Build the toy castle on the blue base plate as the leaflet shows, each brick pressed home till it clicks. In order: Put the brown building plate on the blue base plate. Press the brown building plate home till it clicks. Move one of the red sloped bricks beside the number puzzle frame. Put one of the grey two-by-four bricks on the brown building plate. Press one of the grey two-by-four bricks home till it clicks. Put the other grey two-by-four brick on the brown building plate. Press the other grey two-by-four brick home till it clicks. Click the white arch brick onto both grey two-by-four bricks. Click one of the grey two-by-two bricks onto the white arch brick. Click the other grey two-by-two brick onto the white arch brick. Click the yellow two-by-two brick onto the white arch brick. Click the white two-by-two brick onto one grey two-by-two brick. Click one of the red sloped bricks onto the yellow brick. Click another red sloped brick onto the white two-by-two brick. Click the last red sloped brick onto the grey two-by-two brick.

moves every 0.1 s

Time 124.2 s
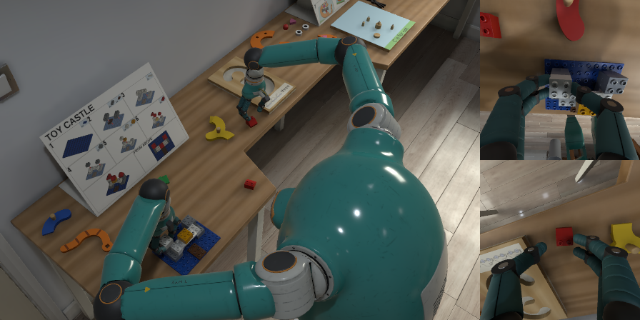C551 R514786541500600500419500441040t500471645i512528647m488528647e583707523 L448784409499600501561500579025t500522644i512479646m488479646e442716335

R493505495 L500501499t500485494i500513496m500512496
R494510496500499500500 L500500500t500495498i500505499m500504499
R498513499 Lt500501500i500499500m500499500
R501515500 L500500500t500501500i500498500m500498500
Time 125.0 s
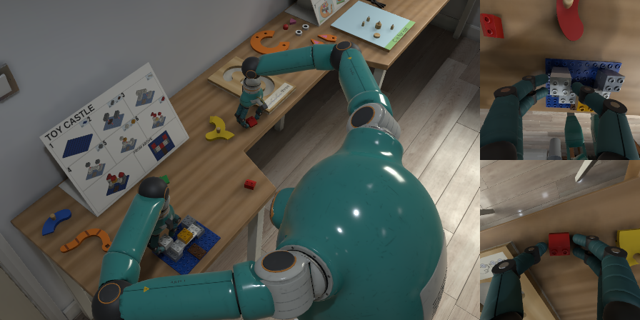C551 R512794540500600500420500440039t500471645i512528647m488528647e581712522 L448782409499600501561500579036t500527645i512474647m488474646e442715335

Ri500495500m500495500 L498479499500495500500
Rt500505500i500495500m500495500 L488477496499486500500
Rt500506500i500495500m500495500 L478480493499476500500
Rt500506500i500495500m500495500 L473488491500471500500
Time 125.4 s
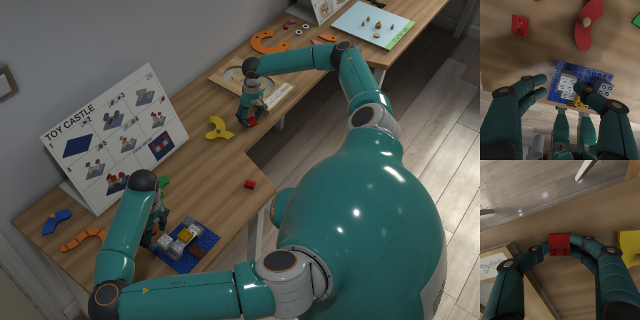C551 R512794540500600500420500440029t500476646i512522647m488522647e581712522 L444773407499600500544500590040t500529645i512472647m488472646e441710333

Rt500504499i500497499m500497499 L471493491500470499500
Rt500511496i500492497m500492497 L472497491500470499500
Rt500517493i500487495m500487495 L473499492500470500500
Rt500518492i500487495m500487495 L473501492500470501500
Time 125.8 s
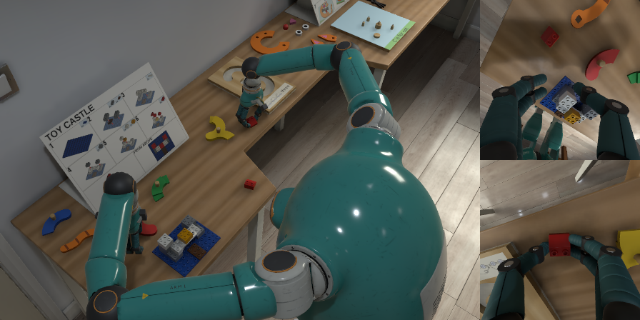C551 R512794540500600500420500440026t500478646i512521647m488521647e581712522 L430771403500600500494500600041t500529645i512472647m488472646e442709329

Rt500518493i500486495m500486495 L473502491500471500500
L473505491500471500500
L474508492500471500500
L476514493500470500500e500503501
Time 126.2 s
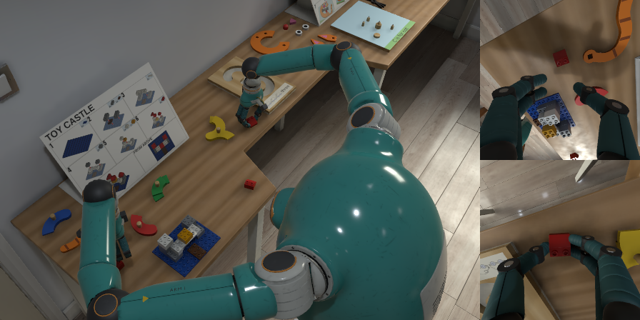C551 R512794540500600500420500440026t500478645i512521646m488521646e581712522 L419774399500600500452500588041t500529645i512472647m488472646e442710328

L479519493500471500500
L485524495500475501500
L492525497500481501500
L497520499500489500500
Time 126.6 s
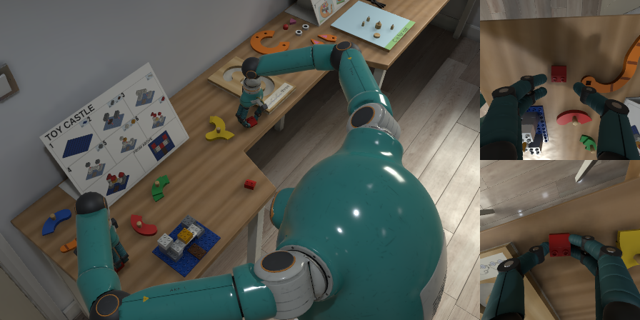C551 R512794540500600500420500440026t500478645i512521646m488521646e581712522 L414782397500600500427500569041t500529645i512472647m488472646e442714329

L499514500
L500507500
hold
hold
hold
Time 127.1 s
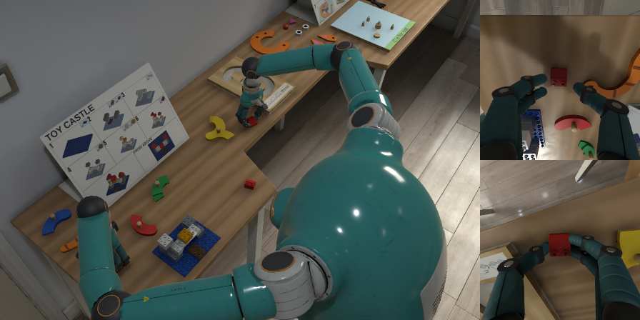C551 R512794540500600500420500440026t500478645i512521646m488521646e581712522 L413786397500600500425500566041t500529645i512472647m488472646e442716329

hold
R500492499
R499480499
R497466496500499500500
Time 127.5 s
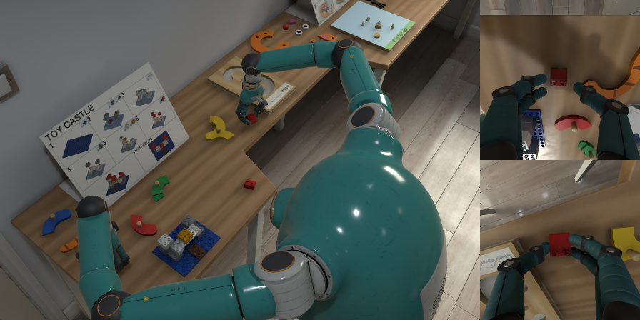C551 R512788539500600500420500440026t500478645i512521646m488521646e582710522 L413786397500600500425500566041t500529645i512472647m488472646e442716329

R495457489500498500500
R491457478500498500500
R487465467499498500500
R483476457499497499500
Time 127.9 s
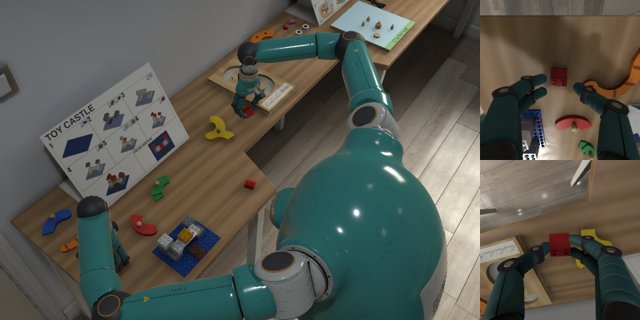C551 R509773531500600500422500438026t500478645i512521646m488521646e582703523 L413786397500600500425500566041t500529645i512472647m488472646e442716329

R480487452500497499500e482497499
R480495450500497500500
R479498449499497500500
R480501448499497500500
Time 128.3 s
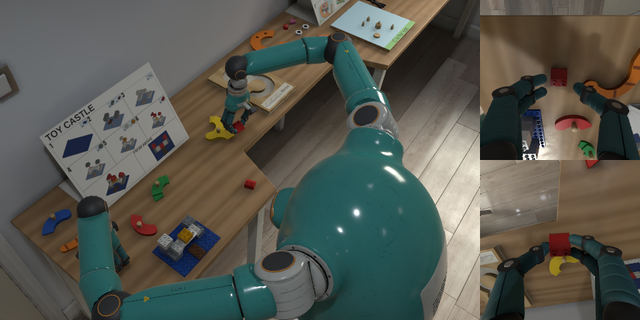C551 R499769507500600500425500434026t500478645i512521646m488521646e573704522 L413786397500600500425500566041t500529645i512472647m488472646e442716329

R479500449499497500500
R480500450499497500500
R480500450499497500500e464506490
R480500449499497500500
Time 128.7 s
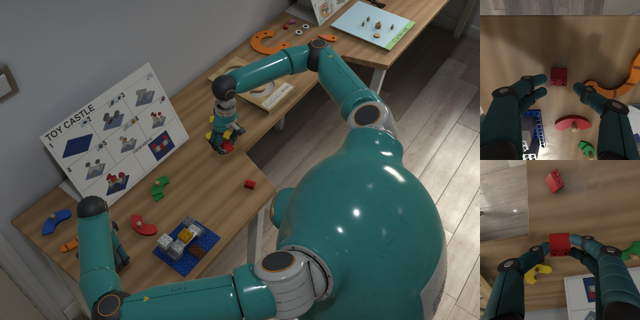C551 R490769485500600499428499430026t500478645i512521646m488521646e559708519 L413786397500600500425500566041t500529645i512472647m488472646e442716329

R480500449499497500500
R480500449500497500500
R479500450500497500500
R479500449499497500500
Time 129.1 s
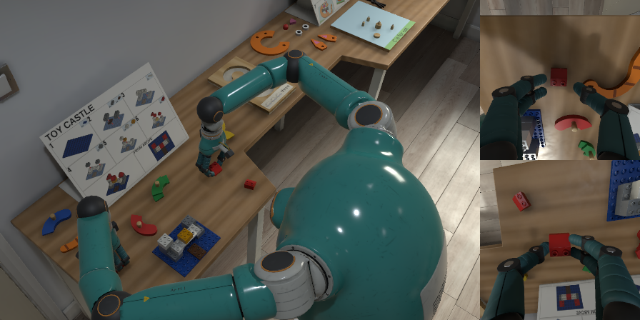C551 R482769465500600499431499428026t500478645i512521646m488521646e542711511 L413786397500600500425500566041t500529645i512472647m488472646e442716329

R480500449499497500500 L500500500
R480500449500497500500e461501469
R480500450500497500500
R479500449
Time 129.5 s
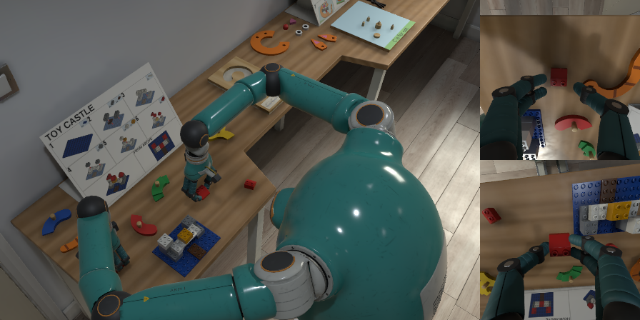C551 R472769441501600498435499424026t500478645i512521646m488521646e525712498 L413786397500600500425500566041t500529645i512472647m488472646e442716329

R480500450499498500500
R481501451500497501500
R482503453500497501500
R485506462
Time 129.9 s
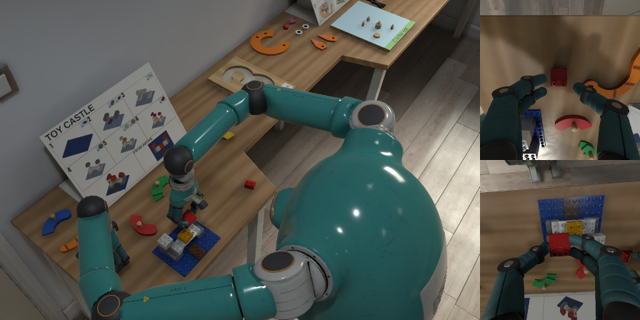C551 R464770420501600498437499422026t500478645i512521646m488521646e513714480 L413786397500600500425500566041t500529645i512472647m488472646e442716329

R488510472499499500500
R493512485
R498512495
R500507500
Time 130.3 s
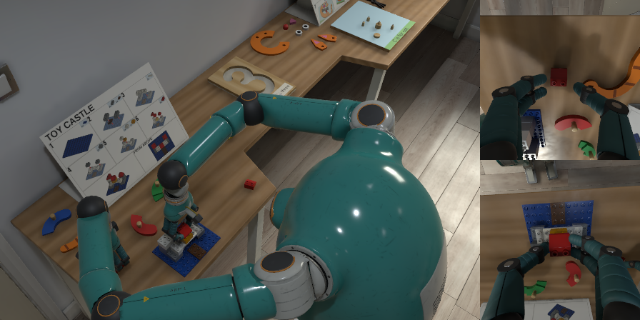C551 R462775414501600498438499422026t500478645i512521646m488521646e509716473 L413786397500600500425500566041t500529645i512472647m488472646e442716329

hold
hold
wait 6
R500503501t500522491i500482493m500482493
R500506501501500501500t500523490i500481493m500481493
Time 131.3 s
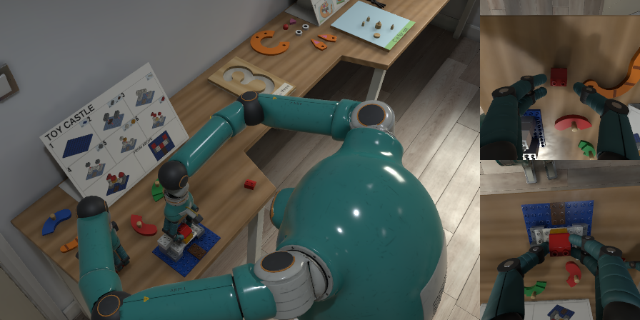C551 R462775415501600497438499422026t500478645i512521646m488521646e510717473 L413786397500600500425500566041t500529645i512472647m488472646e442716329

R500505501
R501503500i500481493m500481493
R500503500
R500503500
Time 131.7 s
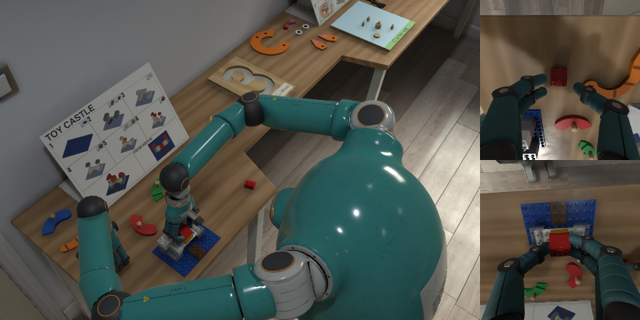C551 R462777415500600498438499422026t500478645i512521646m488521646e510718473 L413786397500600500425500566041t500529645i512472647m488472646e442716329

R500505500
R500507500e500501501
R500510500e500502500
R500512500e501504500
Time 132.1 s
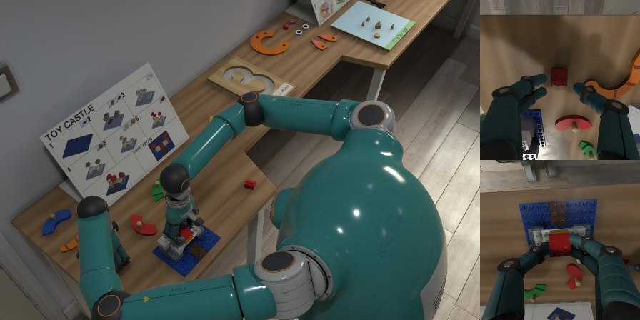C551 R462778415500600498438498422025t500478645i512521646m488521646e510718473 L414786397500600500425500566041t500529645i512472647m488472646e442716329

hold
hold
R500510501500500499500
hold
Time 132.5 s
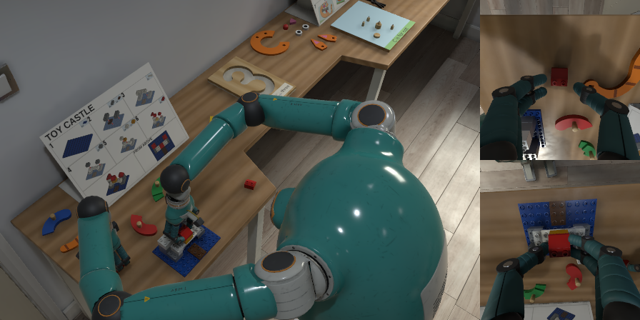C551 R462779415500600498438498422025t500478645i512520646m488520646e510718473 L414786397500600500425500566041t500529645i512472647m488472646e442716329

hold
R500505501t500522492i500483495m500483495 L500502500500499500500
R501501501t500516495i500488497m500488497 L501505499
R500501501t500506498i500496499m500496499 L501511499
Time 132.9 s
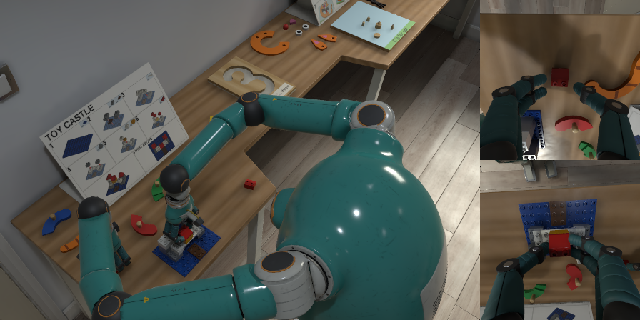C551 R462778415500600498438498422026t500478645i512521646m488521646e510717473 L414787397500600500424500565041t500529645i512472647m488472646e442716329

R500501500t500499500i500500499m500500499 L500514499
R500500500t500498500i500502500m500502500 L500515500
Rt500497500i500503500m500503500 L500513501
R500497501t500496500i500503500m500503500 L500510500
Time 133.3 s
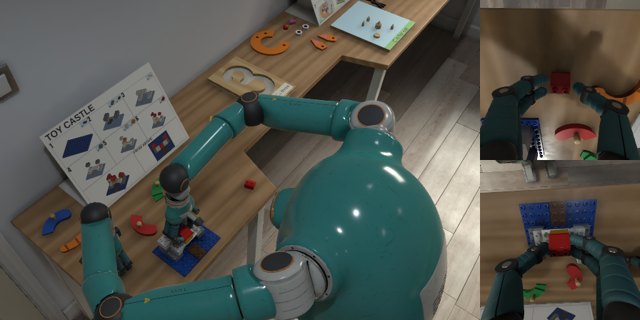C551 R462778415500600498438499422031t500475645i512523646m488523646e510717473 L414793397500600500424500565041t500529645i512472647m488472646e443719330

R500493501i500503500m500503500 L500506500t500497500i500504500m500503500
R500485500500499500500i500503500m500503500 Lt500496500i500505500m500504500
R503479502500496500500t500499500i500503500m500503500 Li500505500m500504500
R513477514500487500500t500499500 Lt500496500i500505500m500504500
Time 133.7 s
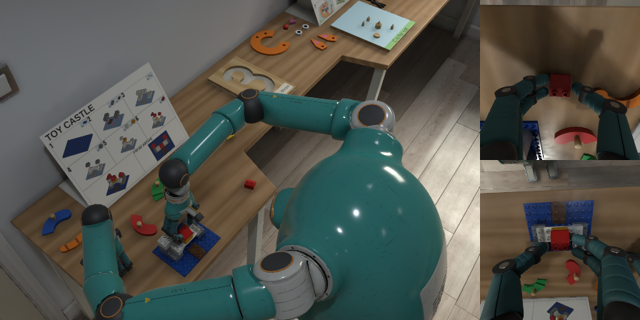C551 R462772415500600498440499420038t500472645i512526646m488526646e510714474 L414795397500600500424500565034t500526645i512476647m488475646e443720330

R523479527500477500500t500499500i500502500 Lt500496500i500505500m500504500
R529486533500472500500 Li500505500m500504500
R531493534500470499500m500501500 Lt500501500i500499500m500504500
R530498533500470499500 Lt500497499i500503499m500501499
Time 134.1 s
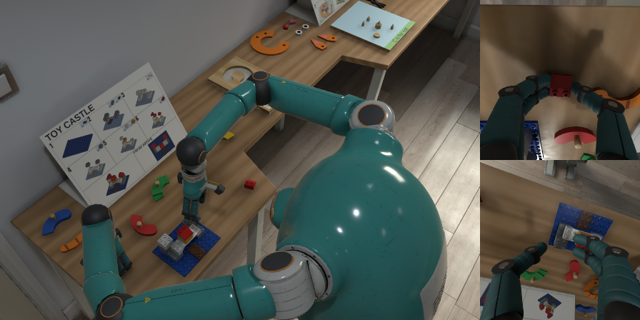C551 R474766428500600499474499403040t500471645i512528646m488528646e518711489 L414795397500600500424500565029t500525645i512479647m488478646e443720330

R529500532500470500500t500499500 Lt500490497i500508497m500506498
R529501531500470500500e527494530 Lt500483495i500513496m500510497
R527500530500470499500 Lt500483494i500513496m500512497
R526500530500470499500
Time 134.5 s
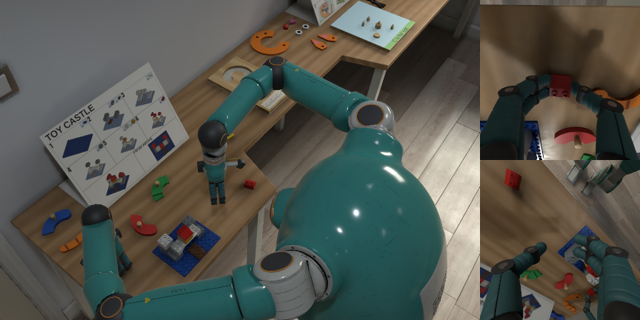C551 R485766440500600499513499401041t500470645i512528646m488528646e530709502 L414795397500600500424500565027t500523645i512479646m488479646e443720330

R527500530500470500500 Lt500484494i500514495m500512496
R528501530500470500500
R528503530500470500500 Li500514496
R528507531500470500500
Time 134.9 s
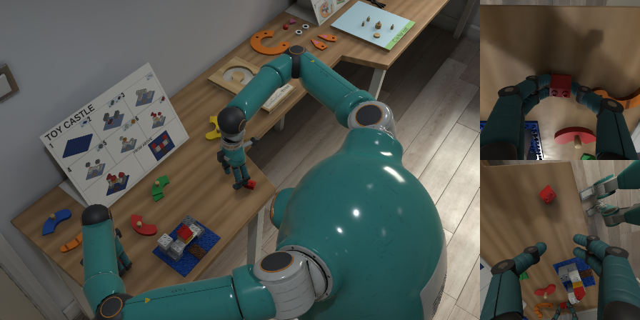C551 R497766453500600500555499417041t500470645i512528646m488528646e545708513 L414795397500600500424500565026t500522645i512479646m488479646e443720330

R527512531500470500500
R524522527500471500500
R520531522500473500500
R513533514500478500500
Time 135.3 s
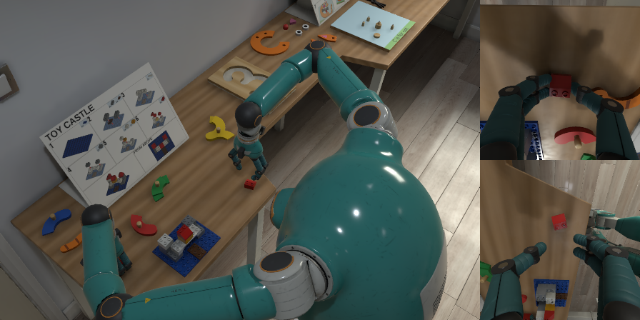C551 R509775466500600500588500452041t500470645i512528646m488528646e560709519 L414795397500600500424500565026t500522645i512479647m488479646e443720330

R506529506500484501500
R502522502500491500500
R501515500500497500500
R500507500
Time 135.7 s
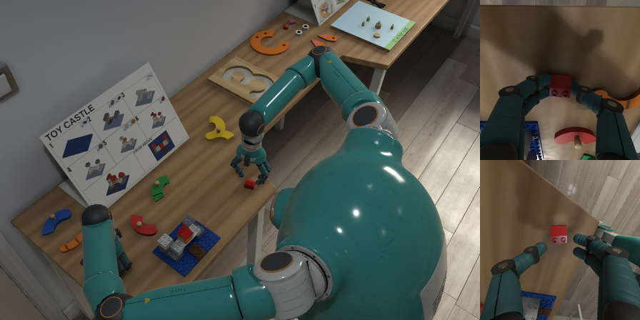C551 R510784468500600500594500466041t500470645i512528646m488528646e563714519 L414795397500600500424500565026t500522645i512479647m488479646e443720330

R500502500
hold
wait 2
L500492500
L501482500
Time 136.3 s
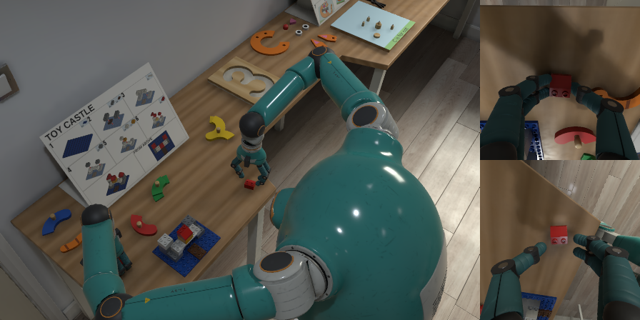C551 R510786468500600500594500466041t500470645i512528646m488528646e563714519 L414794397500600500424500565026t500522645i512479647m488479646e443719330

L503468501500499500500
L508459503499498500500
L518455507499498500500
L529460511499498500500
